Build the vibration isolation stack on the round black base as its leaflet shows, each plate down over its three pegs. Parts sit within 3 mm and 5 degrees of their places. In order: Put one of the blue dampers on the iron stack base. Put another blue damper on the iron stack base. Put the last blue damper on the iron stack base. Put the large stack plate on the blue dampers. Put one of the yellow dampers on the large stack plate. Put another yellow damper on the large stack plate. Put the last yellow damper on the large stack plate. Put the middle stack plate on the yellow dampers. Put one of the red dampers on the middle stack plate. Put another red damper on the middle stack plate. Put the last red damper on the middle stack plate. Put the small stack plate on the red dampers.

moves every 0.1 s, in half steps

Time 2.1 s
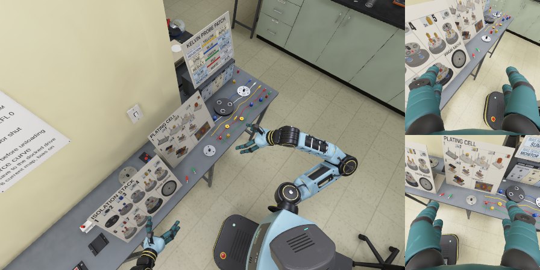C563 R548711355440573534545496589112t519434631i519566631m481566631r481434631e648706322 L452743265520558579598488484112t519566631i519434631m481434631r481566631e480752169

R501498498 L501498498
B500498499
B501492497
B503483493
R505502504 L505500504 B505474490
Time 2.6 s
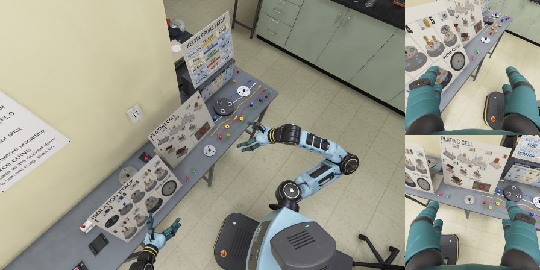C563 R551710359441573535546495588112t519434631i519566631m481566631r481434631e649706325 L453743270521557579598488483112t519566631i519434631m481434631r481566631e480752173

L506500508 B506467487
B507460484
B508453481
B509447479
B509442477
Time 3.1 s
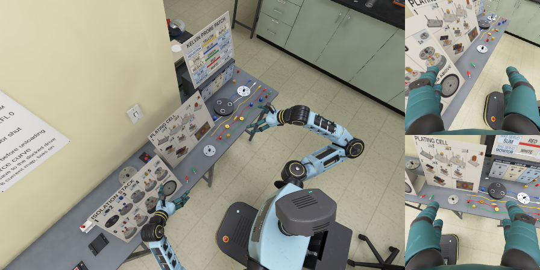C563 R565710382443573538552495586112t519434631i519566631m481566631r481434631e662706342 L462743299526557578597488477112t519566631i519434631m481434631r481566631e483752202

B509439475
B510436474
B510434474
B510434474
B510435474
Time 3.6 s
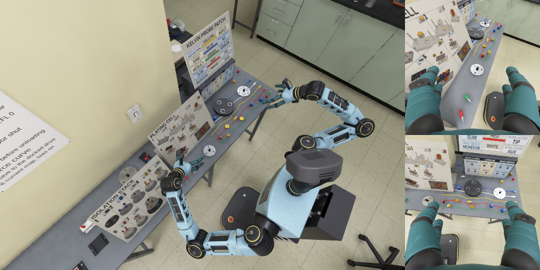C563 R594711420447573544560496580112t519434631i519566631m481566631r481434631e683706367 L483743348534558574594488467112t519566631i519434631m481434631r481566631e492752244

B511437474
B510440476
B509444478
B508449480
B508455482
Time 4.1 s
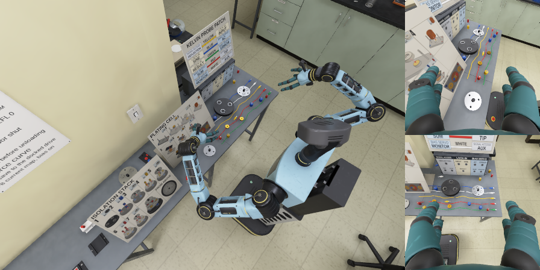C563 R617711446451573548566496575112t519434631i519566631m481566631r481434631e704706388 L501743383540558571591488460112t519566631i519434631m481434631r481566631e503752282

B507461484
B505469487
B504477491
B503485494
hold
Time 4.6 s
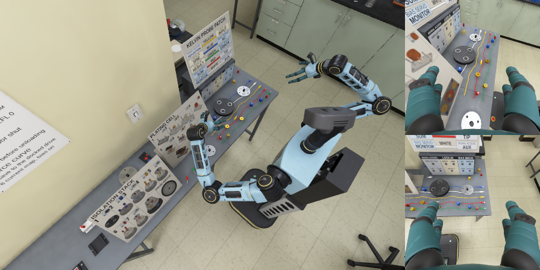C563 R631711459453573550570496572112t519434631i519566631m481566631r481434631e715706397 L512743401543558570589488456112t519566631i519434631m481434631r481566631e510752301

hold
hold
hold
hold
hold
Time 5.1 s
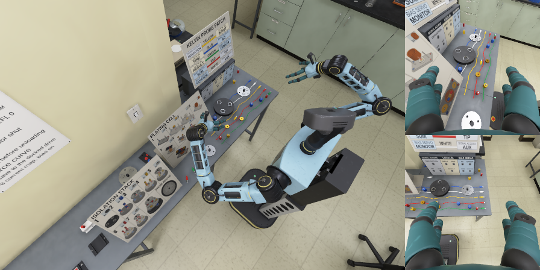C563 R631711459453573550570496572112t519434631i519566631m481566631r481434631e716706397 L512743401543558570589488456112t519566631i519434631m481434631r481566631e510752301

hold
hold
R500498496
hold
hold
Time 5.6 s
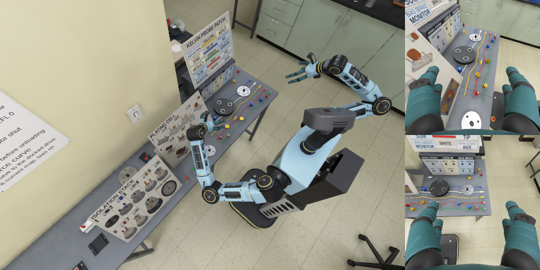C563 R631710459453573550570496572112t519434631i519566631m481566631r481434631e716706397 L512743401543558570589488456112t519566631i519434631m481434631r481566631e510752301

R498512506t500504500i500496500m500496500r500504500
R491526516t500512500i500488500m500488500r500512500
R487540531500502502500t500512500
R482552543502504502500t500511500i500489500m500489500r500511500
R476566553502506502500t500511499i500490499m500490499r500510499
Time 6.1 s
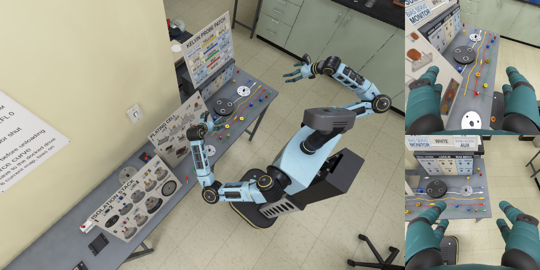C563 R628718465453572551571496571089t519448631i519553631m481553631r481447631e715705399 L512743401543558570589488456112t519566631i519434631m481434631r481566631e510752301

R470578557502506502500t500511500i500489500m500489500r500511500
R464586557502506504500t500511500i500489500m500489500r500511500
R462594552502508504500t500512500i500488500m500488500r500512500
R458598544504508504500t500512500i500489500m500489500r500511500
R457602534504510504500t500512500i500489500m500489500r500511500
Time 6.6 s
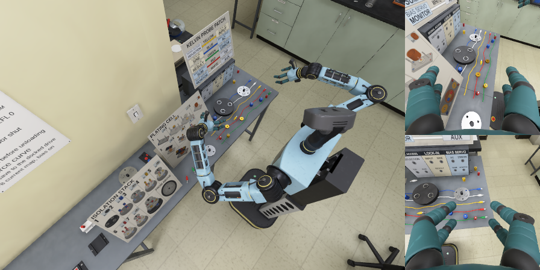C563 R620738478454571554574497567055t519466631i519537631m481537631r481463631e712702408 L512743401543558570589488456112t519566631i519434631m481434631r481566631e510752301

R457604524504510506500t500505500i500488500m500488500r500512500
R457606514504510506500t500505500i500495500m500495500r500505500
R458608504504510506500t500503500i500495500m500495500r500505500
R460610496504510504500t500505499i500495499m500495499r500505499
R466608495504508504500t500511497i500483496m500483496r500516496
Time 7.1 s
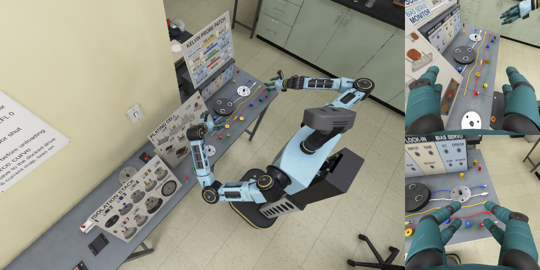C563 R611762481456568558579499561037t519474631i519527631m481527631r481473631e706705422 L512743401543558570589488456112t519566631i519434631m481434631r481566631e510752301

R470604497502506504500t500504499i500494499m500494499r500506499
R476592503502506504500t500497501i500502501m500502501r500498501
R480578507t500494502
R488560506r500495501
R494546502
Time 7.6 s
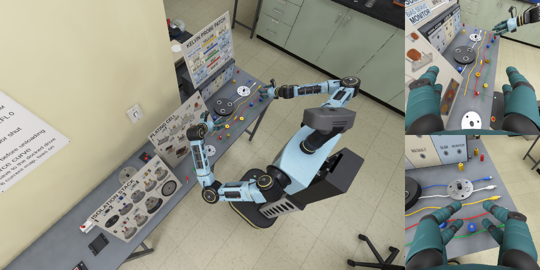C563 R606780482456567560581500559036t519474631i519526631m481526631r481474631e699713432 L512743401543558570589488456112t519566631i519434631m481434631r481566631e510752301

R498526498i500501500m500501500
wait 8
R500498496
hold
hold
hold
R502510496
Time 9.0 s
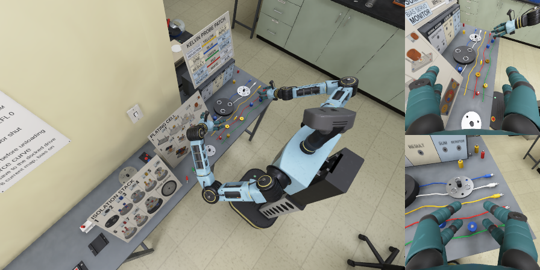C563 R606783482456567560581500559037t519474631i519527631m481527631r481474631e698714433 L512743401543558570589488456112t519566631i519434631m481434631r481566631e510752301

R502522494
R502534494e494522506 Le500500500
R502538494e496532504 Le500500500
R502538496e498536502 Le500500500
R502534496e496532500
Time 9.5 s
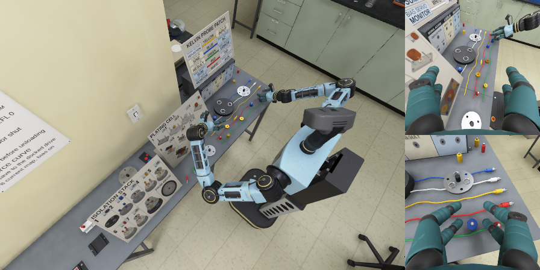C563 R606789481456567560581500559037t519474631i519527631m481527631r481474631e697718434 L512743401543558570589488456112t519566631i519434631m481434631r481566631e510752301

R500528496e496528502 Le500502504
R500522498e494522500
R500512498
hold
hold
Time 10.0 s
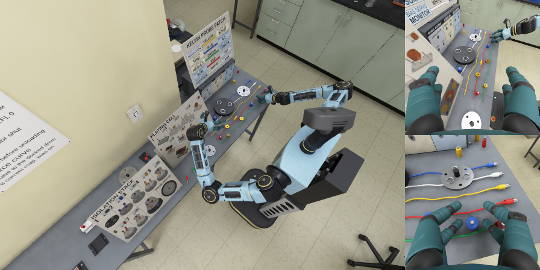C563 R606794481456567560581500559037t519474631i519527631m481527631r481474631e697723434 L512743401543558570589488456112t519566631i519434631m481434631r481566631e510752301

hold
hold
Rm500493501r500507502
Rm500485496r500515496
Rm500485496
Rm500486496r500514496
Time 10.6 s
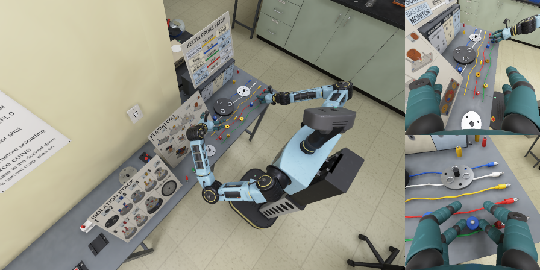C563 R606794481456567560581500559037t519474631i519527631m481518630r481482630e697723434 L512743401543558570589488456112t519566631i519434631m481434631r481566631e510752301

Rm500486495r500514495
Rr500514495
hold
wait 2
R500484498
R500466498
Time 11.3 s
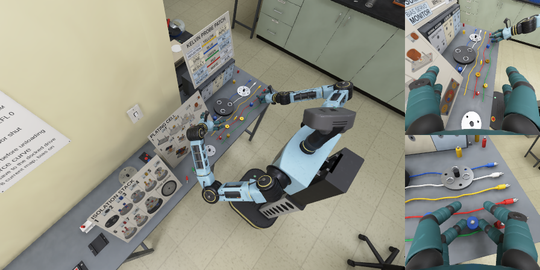C563 R606793481456567560581500559037t519474631i519527631m481518630r481483630e697723433 L512743401543558570589488456112t519566631i519434631m481434631r481566631e510752301

R498444498
R492430496
R466424491500494500500
R438428487500488500500
R407448482500482500500
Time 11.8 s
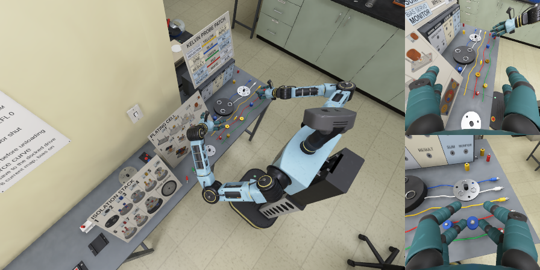C563 R599778480454567558578500562037t519474631i519527631m481518630r481483630e698722433 L512743401543558570589488456112t519566631i519434631m481434631r481566631e510752301

R387468479502478500500
R375484475502474500500
R373492475502472502500
R373496473500470502500
R375498473500470502500
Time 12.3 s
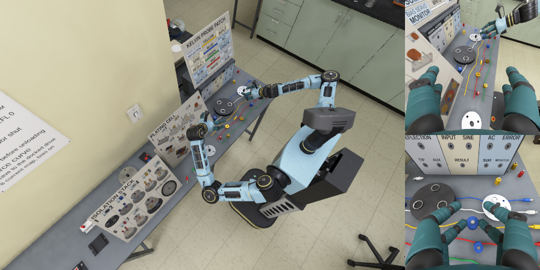C563 R571776475444567548565500576037t519473631i519527631m481518630r481483630e678716447 L512743401543558570589488456112t519566631i519434631m481434631r481566631e510752301

R373498473500472500500
R375498473500472500500
R377500475500474502500
R385500475500478502500
R399504478500482502500
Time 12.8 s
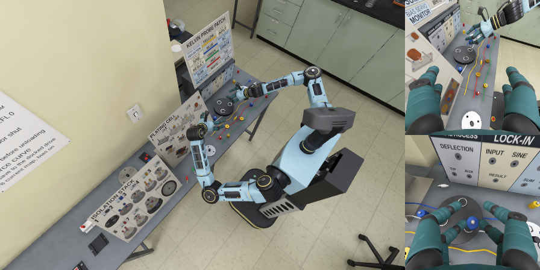C563 R544776470436567537549500587037t519473631i519527631m481518630r481483630e654714453 L512743401543558570589488456112t519566631i519434631m481434631r481566631e510752301

R417510483500486502500
R444518488
R470524493e468530499 Le500500500
R490518498e486526499
R498510498e494518500
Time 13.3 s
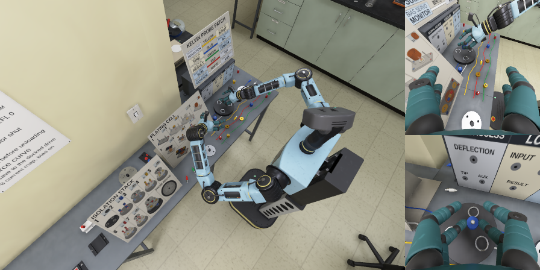C563 R534780468434567533545500589037t519473631i519527631m481518630r481483630e643717453 L512743401543558570589488456112t519566631i519434631m481434631r481566631e510752301

Re496506500
hold
hold
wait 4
R504498500
hold
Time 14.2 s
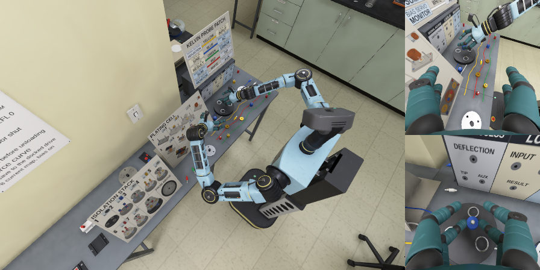C563 R534780468433567533545500589037t519473631i519527631m481518630r481483630e643718453 L512743401543558570589488456112t519566631i519434631m481434631r481566631e510752301

hold
hold
R490500506
R478502511
R467504517
R465506519
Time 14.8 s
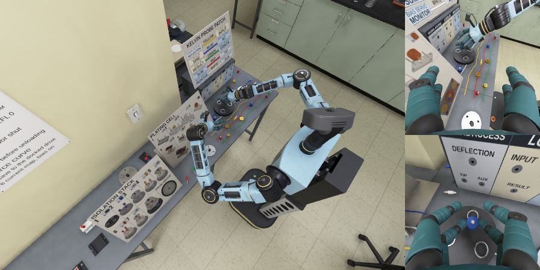C563 R532781469433567533545500589037t519473631i519527631m481518630r481483630e640718453 L512743401543558570589488456112t519566631i519434631m481434631r481566631e510752301

R469514517
R478520511
R488522506
R496522502
R500520498
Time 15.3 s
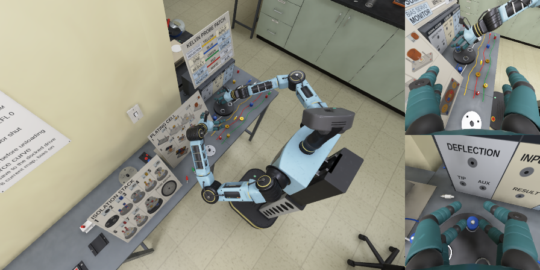C563 R526785473433567533545500589037t519473631i519527631m481518630r481483630e635721452 L512743401543558570589488456112t519566631i519434631m481434631r481566631e510752301

R502516498
R502512498
R502510498
hold
hold
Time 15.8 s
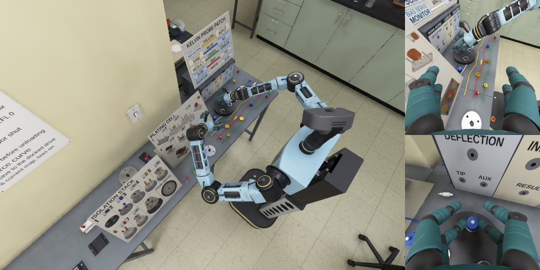C563 R526788473433567533545500589037t519473631i519527631m481518630r481483630e634723451 L512743401543558570589488456112t519566631i519434631m481434631r481566631e510752301

hold
R502500500m500509500r500491500
Rm500508499r500492499
Rm500508499r500492499
Rm500505500r500494500
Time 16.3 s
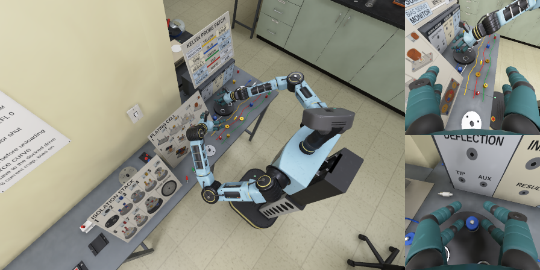C563 R526788473433567533545500589037t519473631i519527631m481524630r481476630e634723451 L512743401543558570589488456112t519566631i519434631m481434631r481566631e510752301

Rm500501501r500499501
Rm500499501r500501501
Rm500498501r500502501
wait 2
R502480498
R506462496e504474502
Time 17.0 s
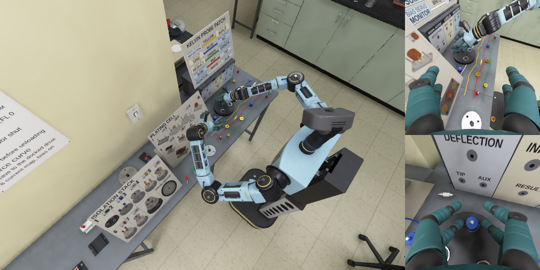C563 R526788473433567533545500589037t519473631i519527631m481524631r481476631e634723452 L512743401543558570589488456112t519566631i519434631m481434631r481566631e510752301

R526446497500502500500
R552446496500506498500
R586458496500510498500
R610472495500514500500
R626488493500520500500
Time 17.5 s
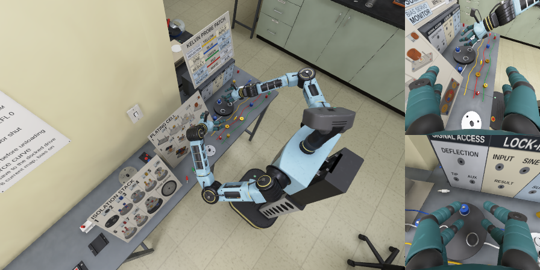C563 R539778472435567537550500587037t519473631i519527631m481524631r481476631e647717453 L512743401543558570589488455112t519566631i519434631m481434631r481566631e510752301

R630494493500522500500e608502492
R632498493500524500500e607500484
R632500491500524500500
R630502491498524498500
R626504493498522498500
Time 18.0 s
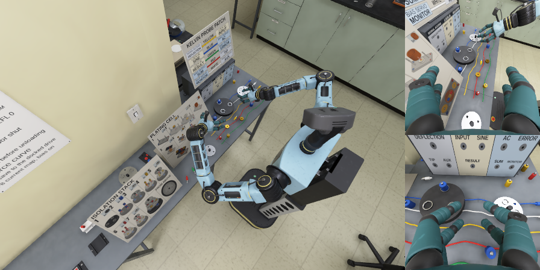C563 R570777471443566548565500576037t519473631i519527631m481524631r481476631e673718449 L512743401543558570589488455112t519566631i519434631m481434631r481566631e510752301

R614510495500518498500
R596518494500514498500
R564528495
R536532495
R514524499500502500500
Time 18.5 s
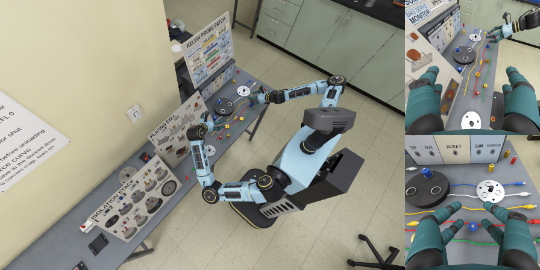C563 R586782470447567552570500571037t519473631i519527631m481524631r481476631e688720441 L512743401543558570589488456112t519566631i519434631m481434631r481566631e510752301

hold
R502504498
hold
hold
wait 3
R500510498
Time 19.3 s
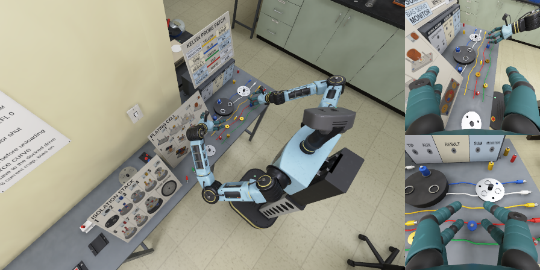C563 R587783470447567553571500571037t519473631i519527631m481524631r481476631e688720441 L512743401543558570589488456112t519566631i519434631m481434631r481566631e510752301

R500522498
R500534498
R500538498
R500538496e486516505
R502534496e490522502
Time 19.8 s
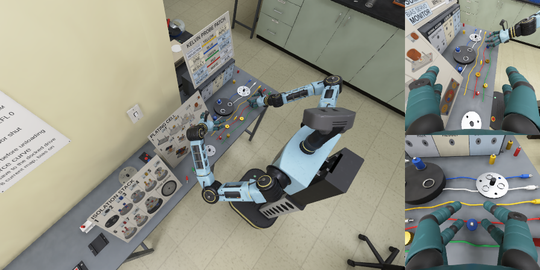C563 R586791470448567553571500571037t519473631i519527631m481524631r481476631e685722443 L512743401543558570589488456112t519566631i519434631m481434631r481566631e510752301

R502528496e496524498
R502520498e498524496
R502512498
R502506498
hold
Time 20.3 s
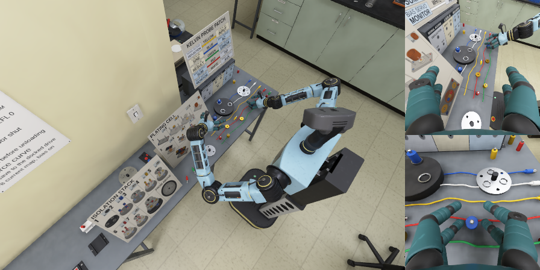C563 R587795470448567553571500571037t519473631i519527631m481524631r481476631e685726442 L512743401543558570589488456112t519566631i519434631m481434631r481566631e510752301

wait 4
R498498496
hold
hold
R500498498
hold
hold
Rm500493501r500506502
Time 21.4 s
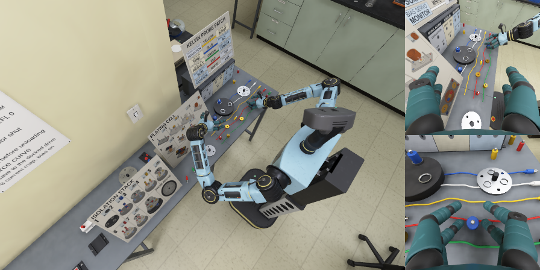C563 R586794470447567553571500571037t519473631i519527631m481524631r481476631e685726443 L512743401543558570589488456112t519566631i519434631m481434631r481566631e510752301

Rm500486496r500514496
Rm500486496r500514496
Rm500486495r500514495
Rm500486495r500514495
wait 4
R500484498
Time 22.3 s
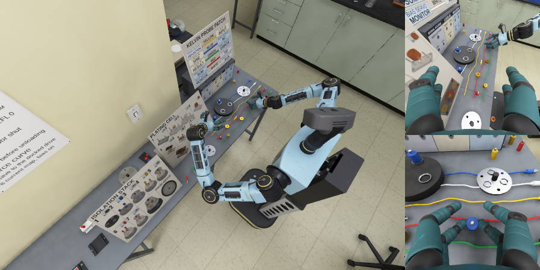C563 R586794470448567553571500571037t519473631i519527631m481517630r481482630e685726443 L512743401543558570589488456112t519566631i519434631m481434631r481566631e510752301

R500468498
R500446496
R494432494500496500500
R469424485500490500500
R441428474500482500500
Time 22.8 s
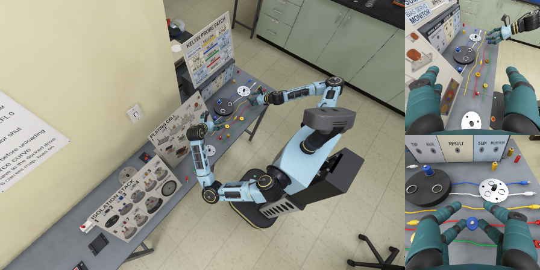C563 R583782469446567551568500573037t519473631i519527631m481517630r481482630e687723442 L512743401543558570589488456112t519566631i519434631m481434631r481566631e510752301

R413446462500474500500
R396466454500470500500
R386484449500468500500
R382492445500468500500e405528534
R386498447500468502500
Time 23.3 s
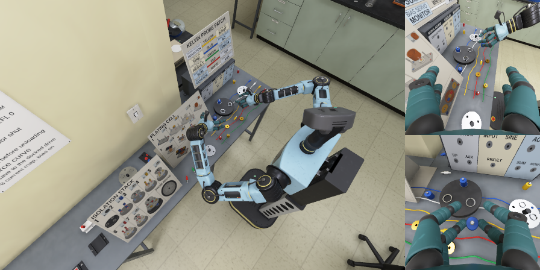C563 R559776459436568537550500586037t519473631i519527631m481517630r481482630e672728448 L512743401543558570589488456112t519566631i519434631m481434631r481566631e510752301

R392500450500472502500
R406506456502476502500
R420510461500482502500
R445518474
R471524485
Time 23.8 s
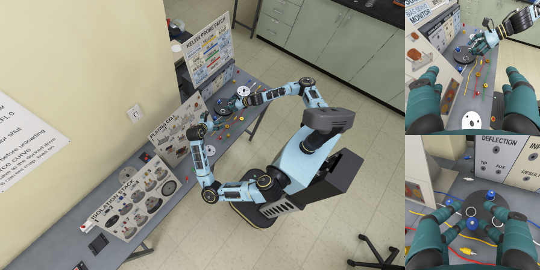C563 R541779450431567528537500593037t519473631i519527631m481517630r481482630e654733451 L512743401543558570589488456112t519566631i519434631m481434631r481566631e510752301

R490522492502498500500
hold
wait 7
R502498500
hold
hold
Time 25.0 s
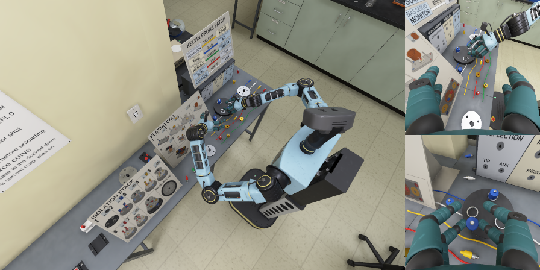C563 R540781450431567528537500593037t519473631i519527631m481517630r481482630e653735451 L512743401543558570589488456112t519566631i519434631m481434631r481566631e510752301

hold
R490500504
R478500509
R467502513
R463506515e464498501
R467512513e466502499
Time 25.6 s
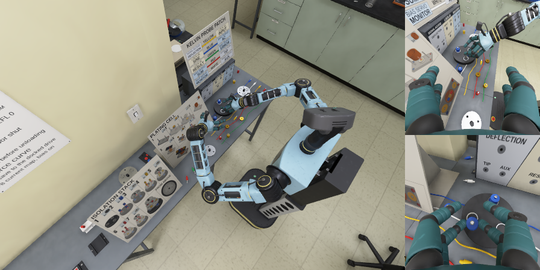C563 R535782452431567527537500593037t519473631i519527631m481517630r481482630e648736451 L512743401543558570589488456112t519566631i519434631m481434631r481566631e510752301

R474518509
R486522505
R494522500
R500518500
R502516498
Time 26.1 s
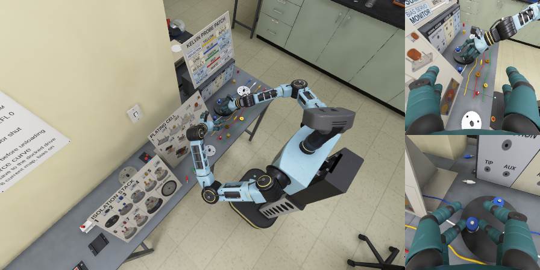C563 R531786454431567528537500593037t519473631i519527631m481517630r481482630e644737450 L512743401543558570589488456112t519566631i519434631m481434631r481566631e510752301

R502512498
R502510498
hold
hold
R502500498
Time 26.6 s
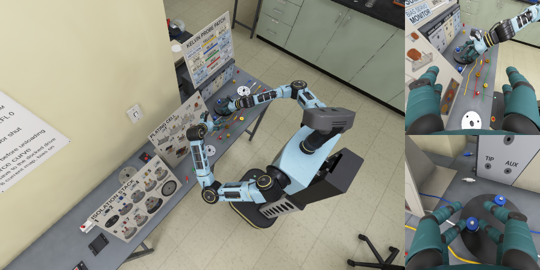C563 R531788454431567528537500593037t519473631i519527631m481517630r481482630e644738450 L512743401543558570589488456112t519566631i519434631m481434631r481566631e510752301

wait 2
Rm500508500r500491500
Rm500507499r500492499
hold
Rm500507500r500495500
Rm500503501r500499501
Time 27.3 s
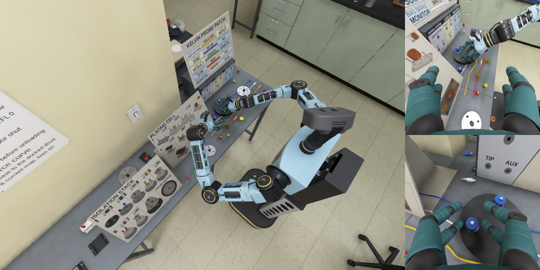C563 R531788454431567528537500593037t519473631i519527631m481524629r481475629e644738450 L512743401543558570589488456112t519566631i519434631m481434631r481566631e510752301

Rm500501501r500501501
Rm500499501r500502501
hold
Rm500499501
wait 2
R502482498
R500468498500496500500
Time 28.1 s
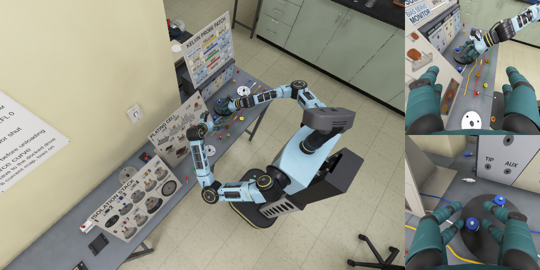C563 R532788454431567528537500593037t519473631i519527631m481524631r481476631e644738450 L512743401543558570589488456112t519566631i519434631m481434631r481566631e510752301

R498458496498484502500
R496458494498470502500
R492462490500460502500
R487468485500456502500e500466508
R483478483500456502500e490472506
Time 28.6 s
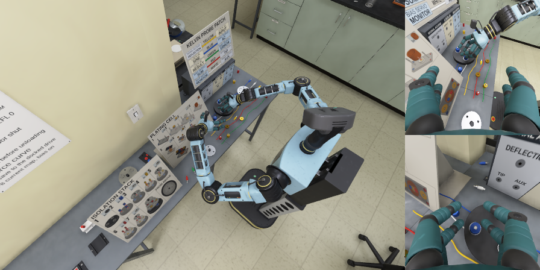C563 R530780452426567512516500599037t519473631i519527631m481524631r481476631e646733451 L512743401543558570589488456112t519566631i519434631m481434631r481566631e510752301

R481484481500456502500e486478503
R481488481500458502500e480488501
R481492479500458502500e476496499
R481494479500456502500
R481496477500456502500
